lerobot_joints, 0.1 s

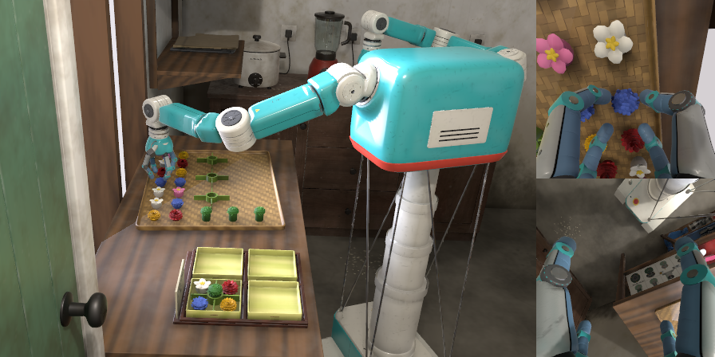R joints 91 19 -58 98 93 -105 7, 353 21 280, 0 0 -100, 0 100 0, 126, tips 0 -73 123, 72 0 123, 0 72 123, -72 0 123. L joints 5 65 14 60 -120 91 79, 309 738 47, 2 0 -100, -35 94 -1, 45, tips 0 29 123, 30 0 123, 0 -29 123, -30 0 123. Torso joints 472. Base. Camera -1272 978 792, 84 -32 -43, -33 -94 5
{"right_j1.pos": 90.6, "right_j2.pos": 19.3, "right_j3.pos": -57.6, "right_j4.pos": 98.2, "right_j5.pos": 92.5, "right_j6.pos": -105.0, "right_j7.pos": 6.7, "right_grip.pos": 100, "right_thumb_x.pos": 0.0, "right_thumb_y.pos": -72.6, "right_thumb_z.pos": 123.2, "right_index_x.pos": 72.4, "right_index_y.pos": 0.0, "right_index_z.pos": 123.3, "right_middle_x.pos": 0.0, "right_middle_y.pos": 72.4, "right_middle_z.pos": 123.3, "right_ring_x.pos": -72.4, "right_ring_y.pos": 0.0, "right_ring_z.pos": 123.3, "left_j1.pos": 5.3, "left_j2.pos": 64.9, "left_j3.pos": 13.7, "left_j4.pos": 59.8, "left_j5.pos": -119.8, "left_j6.pos": 90.9, "left_j7.pos": 79.1, "left_grip.pos": 36, "left_thumb_x.pos": 0.0, "left_thumb_y.pos": 29.3, "left_thumb_z.pos": 123.1, "left_index_x.pos": 29.8, "left_index_y.pos": 0.0, "left_index_z.pos": 122.8, "left_middle_x.pos": 0.0, "left_middle_y.pos": -29.4, "left_middle_z.pos": 123.1, "left_ring_x.pos": -29.8, "left_ring_y.pos": 0.0, "left_ring_z.pos": 123.2, "t1.pos": 472.3, "forward.pos": 0.0, "left.pos": 0.0, "turn_left.pos": 0.0}

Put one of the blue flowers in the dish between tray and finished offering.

{"right_j1.pos": 90.6, "right_j2.pos": 19.3, "right_j3.pos": -57.6, "right_j4.pos": 98.3, "right_j5.pos": 92.5, "right_j6.pos": -105.0, "right_j7.pos": 6.8, "right_grip.pos": 100, "right_thumb_x.pos": 0.0, "right_thumb_y.pos": -72.5, "right_thumb_z.pos": 123.2, "right_index_x.pos": 72.3, "right_index_y.pos": 0.0, "right_index_z.pos": 123.3, "right_middle_x.pos": 0.0, "right_middle_y.pos": 72.3, "right_middle_z.pos": 123.3, "right_ring_x.pos": -72.3, "right_ring_y.pos": 0.0, "right_ring_z.pos": 123.3, "left_j1.pos": 6.0, "left_j2.pos": 63.7, "left_j3.pos": 12.4, "left_j4.pos": 57.8, "left_j5.pos": -120.5, "left_j6.pos": 88.8, "left_j7.pos": 78.2, "left_grip.pos": 36, "left_thumb_x.pos": 0.0, "left_thumb_y.pos": 29.2, "left_thumb_z.pos": 123.1, "left_index_x.pos": 30.1, "left_index_y.pos": 0.0, "left_index_z.pos": 122.9, "left_middle_x.pos": 0.0, "left_middle_y.pos": -29.8, "left_middle_z.pos": 123.6, "left_ring_x.pos": -30.1, "left_ring_y.pos": 0.0, "left_ring_z.pos": 122.7, "t1.pos": 472.2, "forward.pos": -0.1, "left.pos": 0.0, "turn_left.pos": 0.0}
